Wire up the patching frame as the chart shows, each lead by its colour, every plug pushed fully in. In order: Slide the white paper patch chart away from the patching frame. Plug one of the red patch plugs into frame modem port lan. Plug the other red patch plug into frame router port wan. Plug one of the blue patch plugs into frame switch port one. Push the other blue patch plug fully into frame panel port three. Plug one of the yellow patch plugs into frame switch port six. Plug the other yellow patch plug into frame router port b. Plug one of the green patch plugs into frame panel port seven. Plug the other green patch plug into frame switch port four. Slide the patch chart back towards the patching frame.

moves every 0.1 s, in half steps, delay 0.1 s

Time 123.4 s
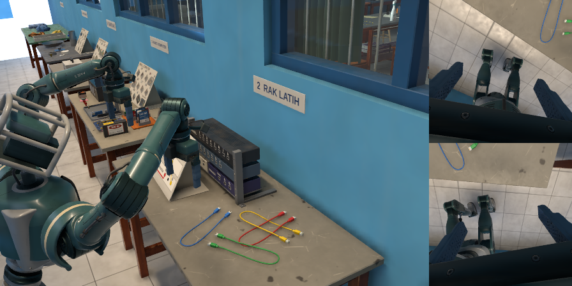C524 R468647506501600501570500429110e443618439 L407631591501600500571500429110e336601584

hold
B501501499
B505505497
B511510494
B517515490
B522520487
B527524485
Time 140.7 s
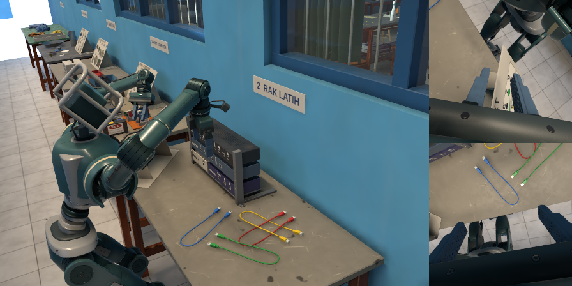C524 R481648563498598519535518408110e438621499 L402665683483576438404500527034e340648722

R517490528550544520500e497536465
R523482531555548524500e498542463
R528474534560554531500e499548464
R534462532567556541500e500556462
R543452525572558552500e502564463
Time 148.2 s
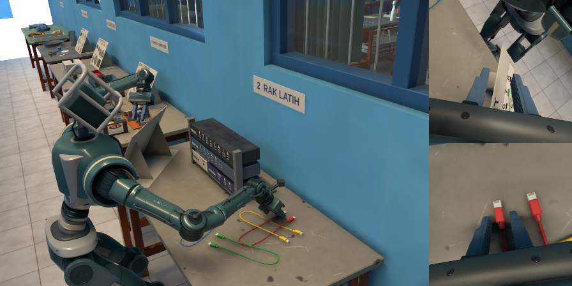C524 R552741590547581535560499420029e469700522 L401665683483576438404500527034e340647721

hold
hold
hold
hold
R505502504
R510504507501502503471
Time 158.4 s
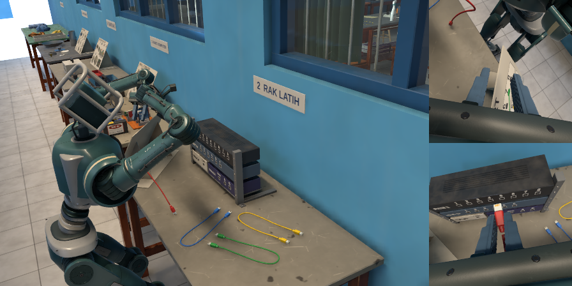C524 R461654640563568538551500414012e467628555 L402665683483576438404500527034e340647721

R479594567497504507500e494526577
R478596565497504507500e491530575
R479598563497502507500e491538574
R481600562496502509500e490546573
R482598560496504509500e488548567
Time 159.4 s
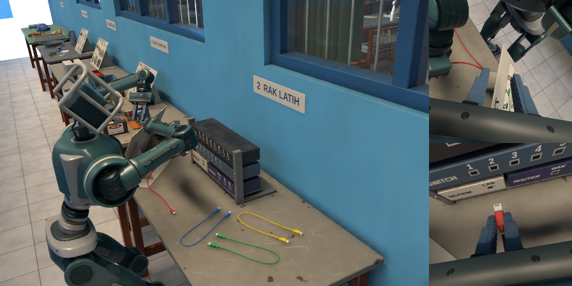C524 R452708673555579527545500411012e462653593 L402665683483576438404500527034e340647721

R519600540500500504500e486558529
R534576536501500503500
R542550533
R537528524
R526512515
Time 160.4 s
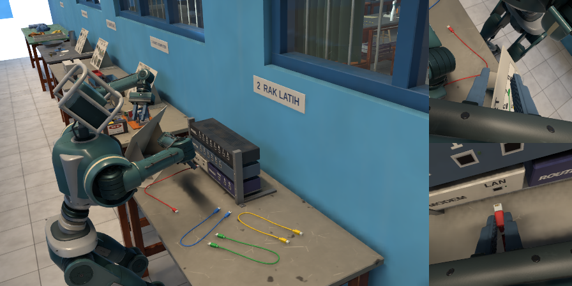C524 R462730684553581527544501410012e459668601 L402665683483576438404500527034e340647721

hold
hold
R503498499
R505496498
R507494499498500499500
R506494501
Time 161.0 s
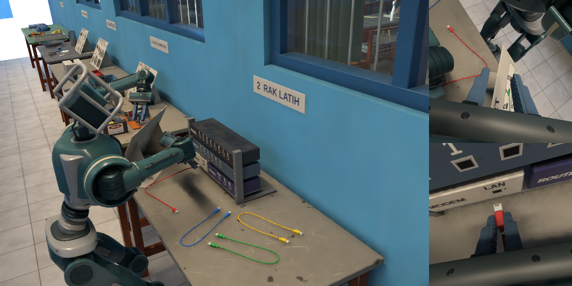C524 R463729684553581527545500410012e459668601 L402665683483576438404500527034e340647721

R506494501
R508494502
R508494502500498500500
R508496502
R510498503
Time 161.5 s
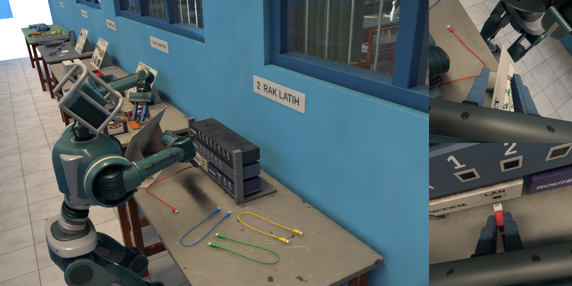C524 R465728684553581526545500411012e459668600 L402665683483576438404500527034e340647721

R510502503
R509504504
R509504504
R509502504
R509500504
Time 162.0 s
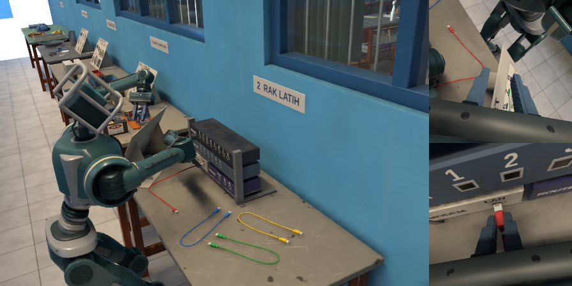C524 R468728685553581526545499411012e459668600 L402665683483576438404500527034e340647721

R511500505
R513500506
R516498508
R516498508
R518498509
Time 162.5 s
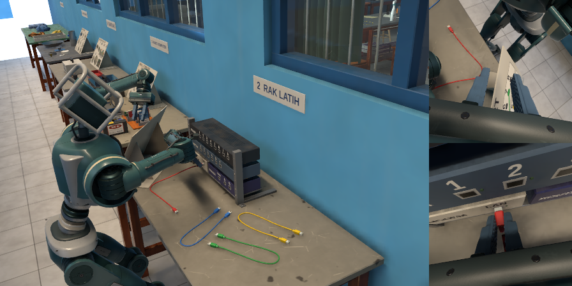C524 R469729686552581526545499411012e459669601 L401665683483576438404500527034e340647721

R522498510
R525498512
R529498514
R532500516
R504502502502500496500
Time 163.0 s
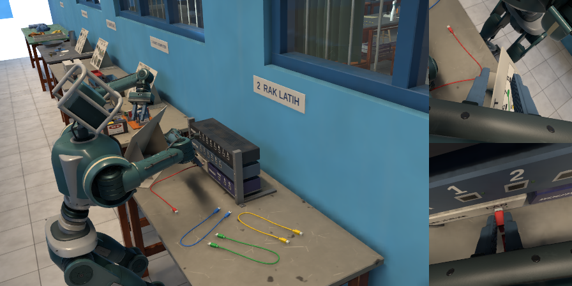C524 R469728686551583525545499411012e458669601 L401665682483576438404500527034e340647721

hold
hold
R504500502
hold
hold
R506498501502500496500
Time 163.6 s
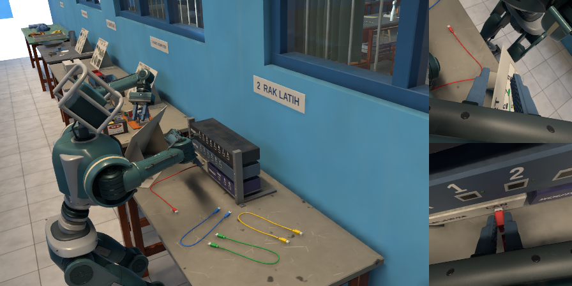C524 R469729686552582525545499411012e459669601 L402665683483576438404500527034e340647721

R512498503
R514498507
R518498509
R523498511
R527498513
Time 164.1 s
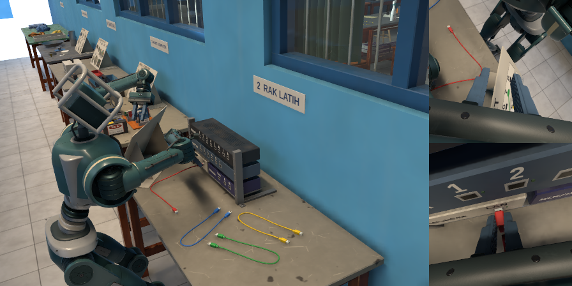C524 R469729686552582525545499411012e458670601 L401665683483576438404500527034e340647721

R531498515
R536498517
R502504501500500500500
hold
hold
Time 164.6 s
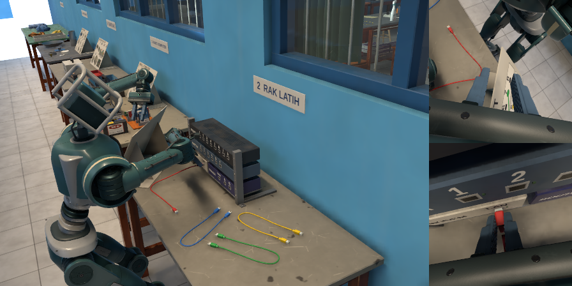C524 R469728686550583524545499410012e458670601 L401665683483576438404500527034e340647721

R503504504
hold
hold
R506504505
R508502506498500504500
R512502508497500505500
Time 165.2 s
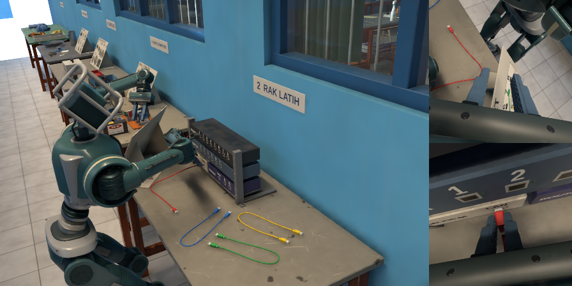C524 R469728686551583524544499410012e458670601 L401665683483576438404500527034e340647721

R512502508498498504500
R514502509498498504500
R514502509498498504500
R514500509500498504500
R514500509500498504500
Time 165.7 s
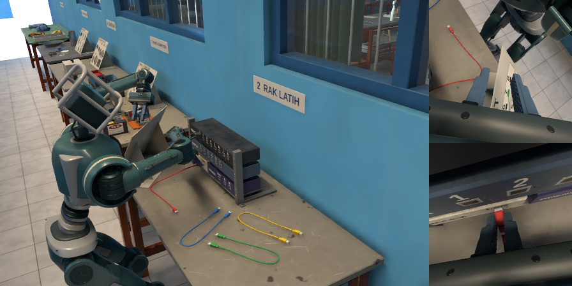C524 R469728686547586521544498410012e458671602 L401665683483576438404500527034e340647721

hold
hold
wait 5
R514500509504500495500
R514500509505500494500
R515502510504498491500
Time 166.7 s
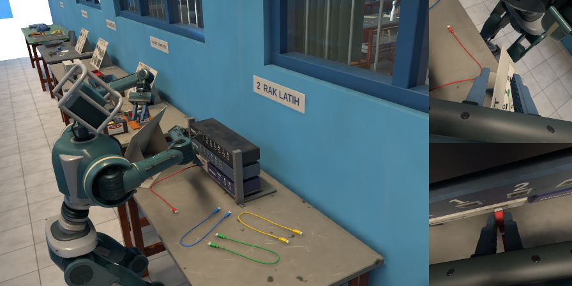C524 R469729686545587521544498410012e458671602 L401665683483576438404500527034e340647721

R515502510504498491500
R515502510506498492500
R517502510506498492500
R515502510506500492500
R514502509506500492500
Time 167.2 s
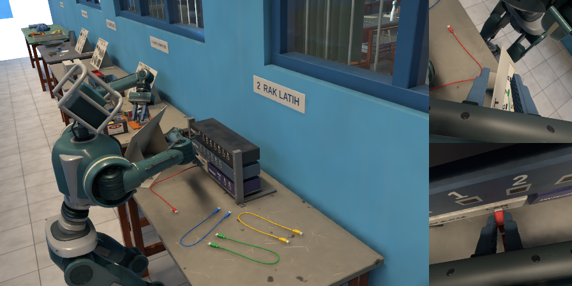C524 R470729687549584523545498411012e458671602 L401665683483576438404500527034e340647721

R512502508506500492500
R514502509503498493500
R515502510503498493500
R515502510506500492500
R517502510506500492500
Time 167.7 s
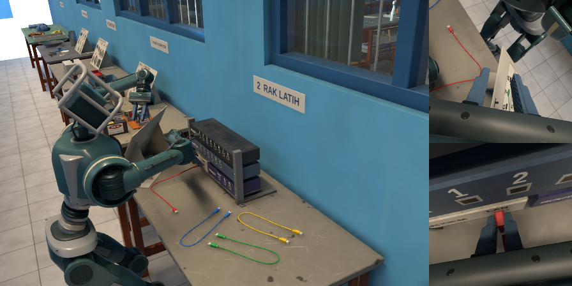C524 R470729687553581525545498411012e458671602 L401665683483576438404500527034e340647721

R517502510506500492500
hold
hold
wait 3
R508502506501500498500
R515500510504498497500
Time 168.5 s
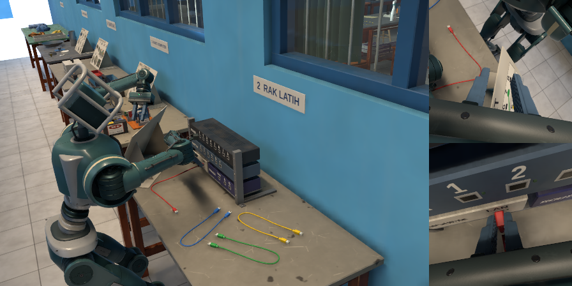C524 R470729687555579525544498410012e458671602 L401665683483576438404500527034e340647721

R517500510504498495500
hold
hold
R514502509504500495511
R510500507
R500494500
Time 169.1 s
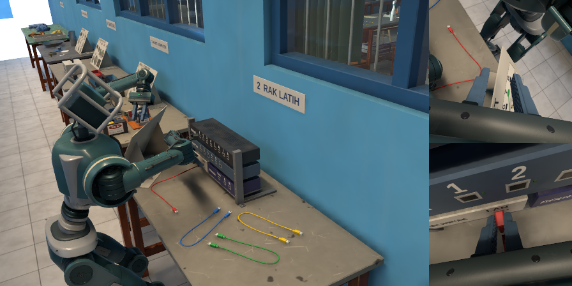C524 R471729687556579526544498410014e458671602 L401665683483576438404500527034e340647721

R487488494501500498500
R480482486500508500500
R478476476500520500500
R483468452502536501500
R490464424501548503500e510472489
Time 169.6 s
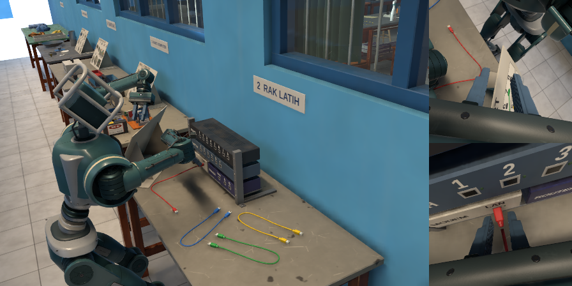C524 R468725684558578523538499408023e458669602 L402665683483576438404500527034e340647721

R509472402501554503503
R529482394499558502500
R537488391498558504500e534494456
R537490391500558504500e531470453
R536490393501556503500e525448452
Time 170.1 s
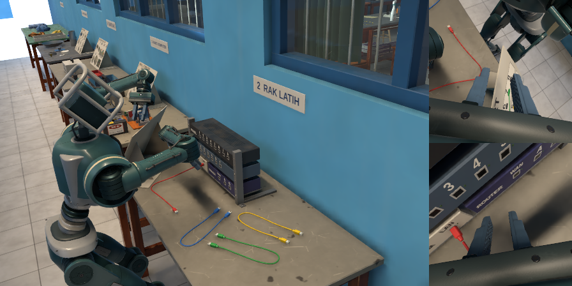C524 R471719660561579495491501400026e464665594 L402665683483576438404500527034e340648721

R536492393501558503500e522444450
R536492393501558503500e519446447
R533490394501556503503e519454442
R530492401501556503500e514462447
R526492413501554503500e513472451
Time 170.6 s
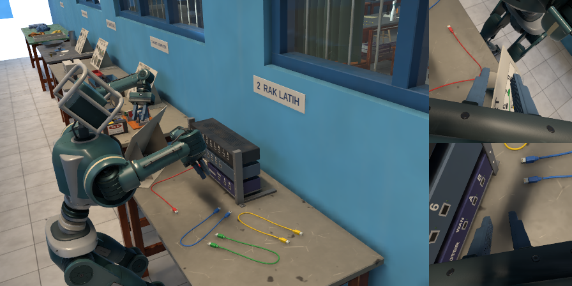C524 R479716632550581469443503418029e470652580 L402665683483576438404500527034e340648721

R519494438499540502500e509486467
R510496460499526502500e503486479
R505498480e500488491
R503500493500504500500
R500502500
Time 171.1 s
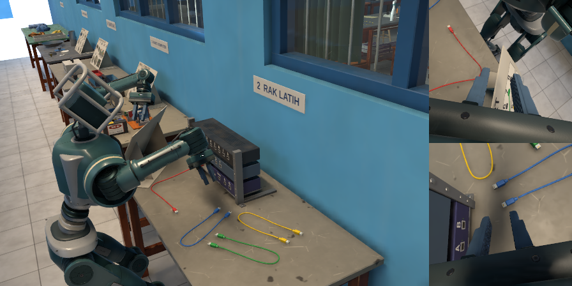C524 R483715617536582456421502439029e472646571 L402665683483576438404500527034e340647721

hold
hold
hold
B499502499
B495506497
B489513493
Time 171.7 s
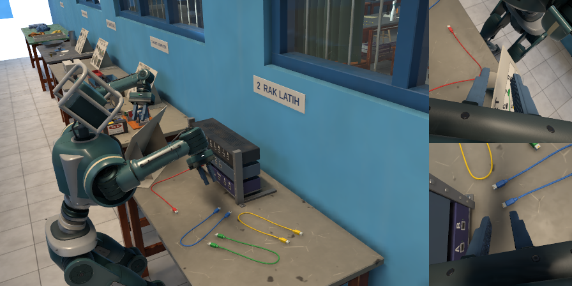C524 R483715617536582456420502440029e472646571 L402665683483576438404500527034e340647721

B484520489
B480525486
B476530484
B474533482
B473535481
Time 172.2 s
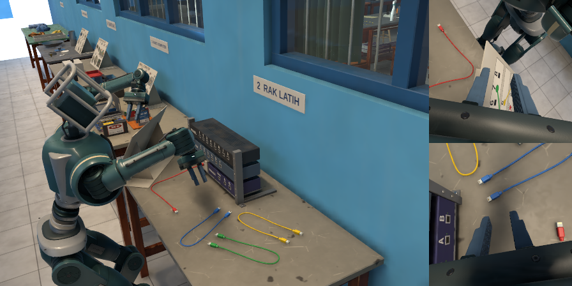C524 R471715617534582454418502443029e458647572 L393665686480576439405500531034e332647728

B472535481
B472535481
B475532483
B479527485
B482522487
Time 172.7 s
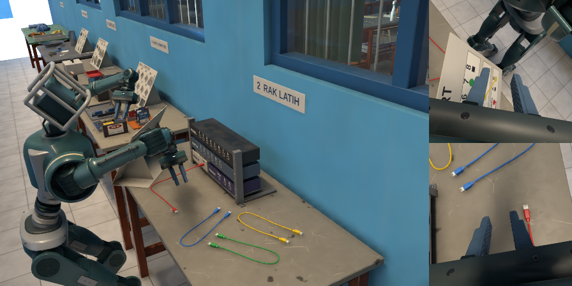C524 R451715619531582452414503449029e435646575 L377665693476576440407500537034e320647739

B486516490
B492510494
hold
hold
hold
